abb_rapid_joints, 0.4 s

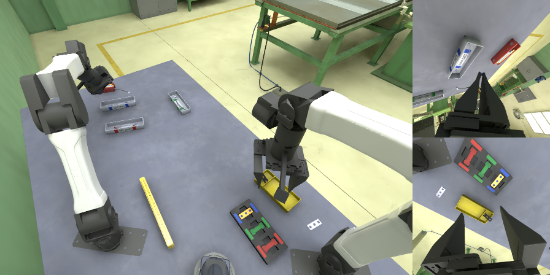R joints 41 -4 105 81 90 43, 202 -136 138, -2 -2 -100, 2 100 -2, 75. L joints -25 39 65 39 76 -68, 581 542 95, 62 2 -78, 57 67 47, 6. Camera -83 9 642, 65 8 -76, 12 -99 0
T_ROB_R: MoveAbsJ [41.2,-3.9,104.7,80.6,90.0,42.6], vmax, fine, tool0;
T_ROB_R: g_MoveTo 75.0;
T_ROB_L: MoveAbsJ [-25.2,39.5,65.0,39.3,75.6,-68.1], vmax, fine, tool0;
T_ROB_L: g_MoveTo 5.8;

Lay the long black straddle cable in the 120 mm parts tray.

T_ROB_L: MoveAbsJ [-25.2,40.5,64.2,39.2,75.6,-68.0], vmax, fine, tool0;
T_ROB_L: g_MoveTo 1.2;
